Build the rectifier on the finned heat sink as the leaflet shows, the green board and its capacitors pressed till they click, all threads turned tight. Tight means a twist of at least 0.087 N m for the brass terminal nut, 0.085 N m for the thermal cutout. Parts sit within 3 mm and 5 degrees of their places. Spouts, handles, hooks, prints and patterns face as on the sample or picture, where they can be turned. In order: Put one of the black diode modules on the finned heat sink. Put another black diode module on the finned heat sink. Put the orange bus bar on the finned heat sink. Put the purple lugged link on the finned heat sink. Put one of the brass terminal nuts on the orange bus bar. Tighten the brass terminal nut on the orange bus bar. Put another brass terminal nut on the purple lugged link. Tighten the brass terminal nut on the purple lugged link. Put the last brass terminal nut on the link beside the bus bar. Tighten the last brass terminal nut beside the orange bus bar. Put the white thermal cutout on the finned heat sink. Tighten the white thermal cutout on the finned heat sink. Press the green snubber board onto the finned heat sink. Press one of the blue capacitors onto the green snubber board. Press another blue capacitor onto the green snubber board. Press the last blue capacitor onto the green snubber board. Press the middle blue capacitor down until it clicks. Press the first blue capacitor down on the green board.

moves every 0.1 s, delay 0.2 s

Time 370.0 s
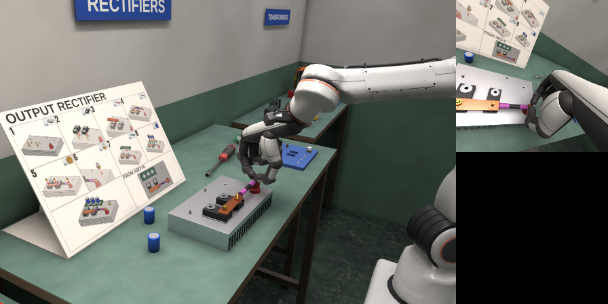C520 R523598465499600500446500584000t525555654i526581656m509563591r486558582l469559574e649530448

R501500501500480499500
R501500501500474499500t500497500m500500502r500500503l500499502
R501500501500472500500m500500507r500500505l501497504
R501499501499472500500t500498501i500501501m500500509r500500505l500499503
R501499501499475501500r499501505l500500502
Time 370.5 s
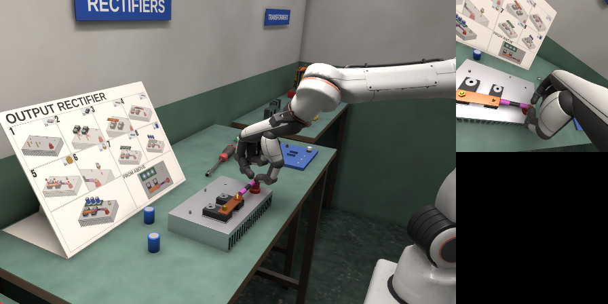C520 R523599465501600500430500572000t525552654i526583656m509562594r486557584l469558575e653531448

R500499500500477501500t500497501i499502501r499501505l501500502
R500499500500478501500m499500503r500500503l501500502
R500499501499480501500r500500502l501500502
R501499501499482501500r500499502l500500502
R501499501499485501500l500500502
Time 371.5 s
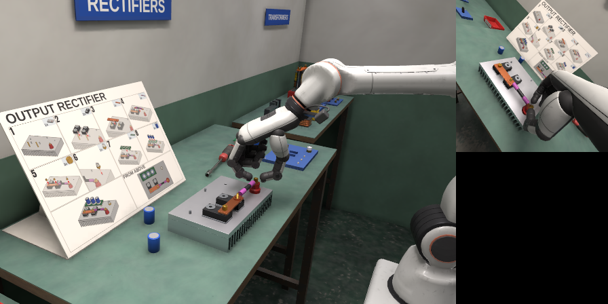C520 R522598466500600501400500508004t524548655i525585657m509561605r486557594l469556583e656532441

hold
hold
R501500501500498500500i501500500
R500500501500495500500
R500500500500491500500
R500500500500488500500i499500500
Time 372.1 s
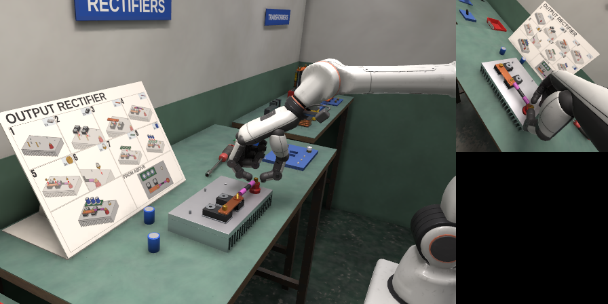C520 R522598465500600500400500506004t524548655i525585657m509561605r486557594l470555585e656532441

R500499500500486500500
R500499501500487500500
R500500501500489500500
R501500501499492500500t500503500i500497500
R501499500t500505500i500499500
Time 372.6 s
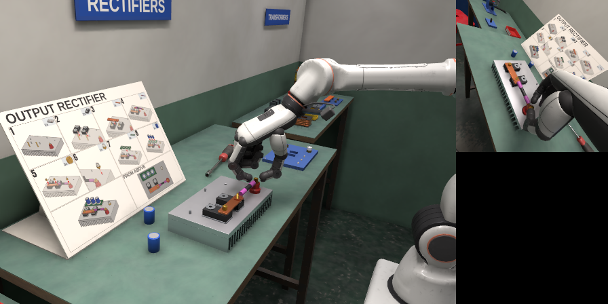C520 R522598465500600501401500484005t524548655i525586657m508562605r486557594l470555585e652531441

Rt500505500
Rt500504500
Rt500503500i500499499
Rt500503498i501493497m500500499r500500499l500500499
Rt501507495i502489495m500500496r500500496l500501497
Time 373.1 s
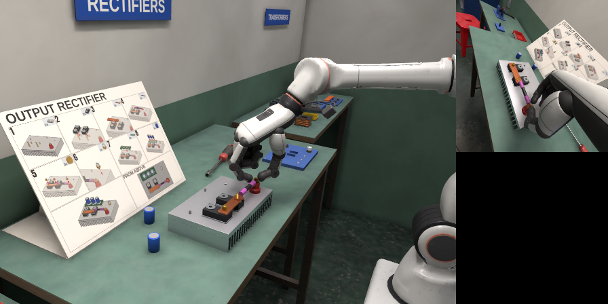C520 R522598465500600500403500477000t524553655i525586657m508561605r486557594l470555585e650531441

Rt501506496i502490496m500500496l501500496
Rt501508496i502491496m500500496r500500496l501501496
Rt501508496i502492496m500501497r500501497l500501497
Rt501509496i501493497m500501497r500501497
Rt501510496i501492497r500501497l500500498
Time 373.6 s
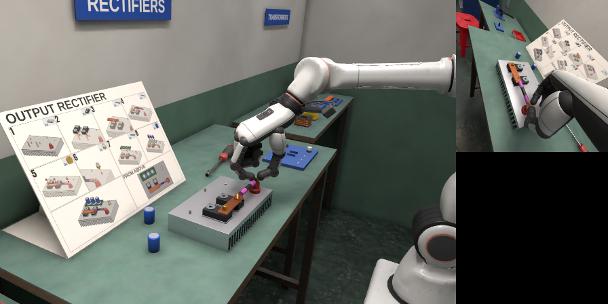C520 R522598466500600500403500477000t525554654i527580655m509561600r486557590l470556581e650530441

R500501498500501500500t501510495m500500498r500501498
R501501498500508499500t501512495i501490496r500501498
R501502498500516499500t502513494i502490495
R501502499501520500500
R501502499501521500500t503514493i502488494m500500499l501501499
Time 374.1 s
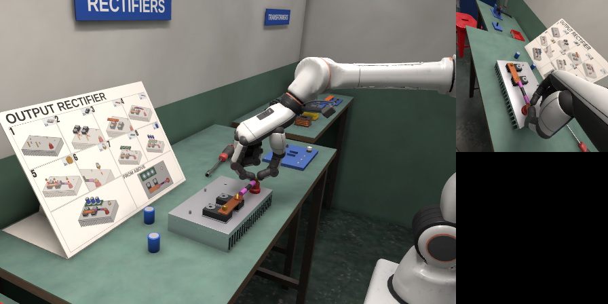C520 R522598466500600499402500482000t524554654i526579655m509562597r486558586l469557578e651531441

R501502498500521500500
R501502499500521501500t502515492i502487493m500500498r500501499
R501502499501521500500
R500502499501521500500
R500502499500521500500t503516491i503485492r499501498l500500499
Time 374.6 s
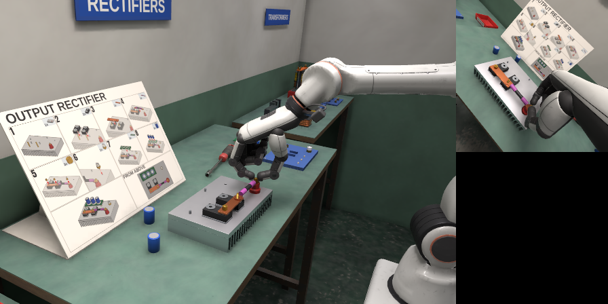C520 R522598466500600499402500520000t524554654i526580656m509562595r486559585l470558577e657532442

R500502499500519500500
R500501499501512500500t503517491m500501499l500500499
Rt503518490i503484491
R500502499500501499500
Rt504519490i504483490m500500499r500500499l501500499
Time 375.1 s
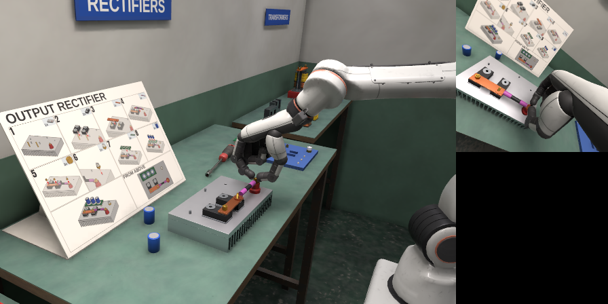C520 R523598466500600500414500552000t524554654i526580656m509563594r486560583l469558576e657532445

R500502500500500500500
Rt504520489i504482489m500500498r500501499
hold
Rt503516492i503485492l500501499
R500501499500497500500t501506498i501495498m500500501r500499500l500501500
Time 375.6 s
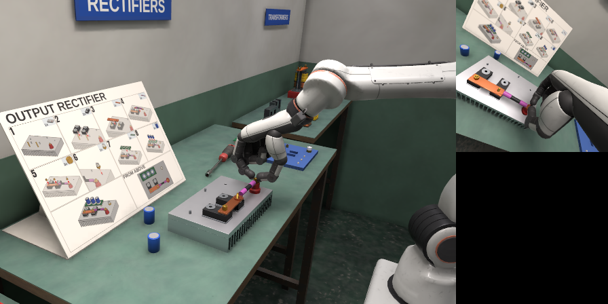C520 R523598466500600500415500553000t524554654i526580656m509563592r486560582l470558575e657532446

R500501499500494500500t500499500i500501500l500500501
R500502499500492499500t500498500l500499501
R500502500500491499500t500497500i499502500
R500500501500492500500t500497500i499503500
R500499501500492501500t500496500i499504500
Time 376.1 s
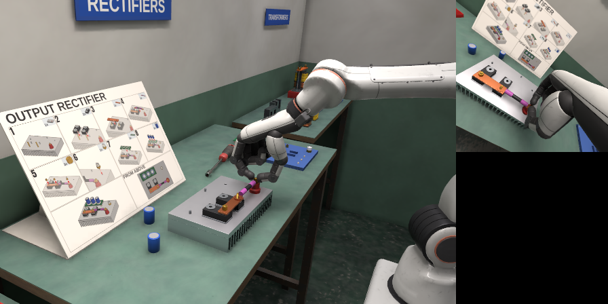C520 R523598465501600500411501545000t524553654i526581656m509563592r486559582l469558575e657532445

R501499500500489501500m500500503r500499503l501500502
R500499500500485500500t501497500m500499507r500500505l502498504
R500499501500483500500m500497507r500500505l501498504
R500499501499483500500i500500501m500498506r500500505l501498504
R500499500499484500500m500499505l501499504
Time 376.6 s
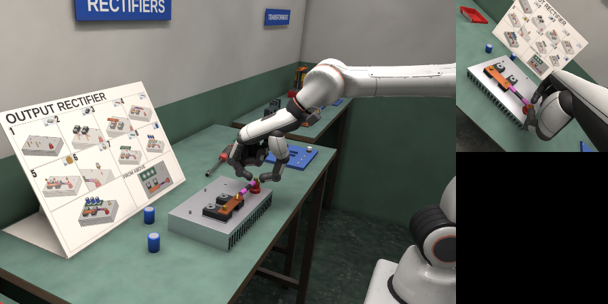C520 R522598465501600501403501524004t524548654i525585656m509562597r486559586l470556578e657532443

R500500500500487501500r500500503l500500502
R500500501500490501500m500501503r500500503l500500502
R501500501499493500500m500501502l500500502
Rm500501502r500499502
R500500500500499500500
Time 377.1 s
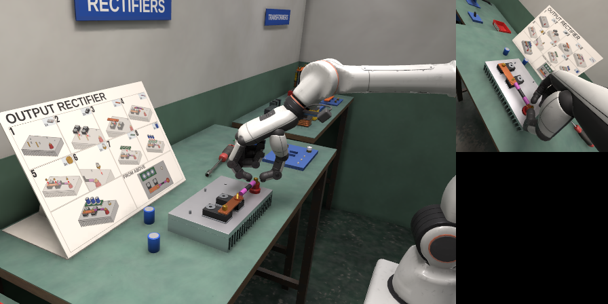C520 R522598466500600501400500499004t525548655i525586657m509561604r486558592l469555583e655532441

R500499500r500499501
hold
hold
hold
R501499501500503500500
R502499501500507500500
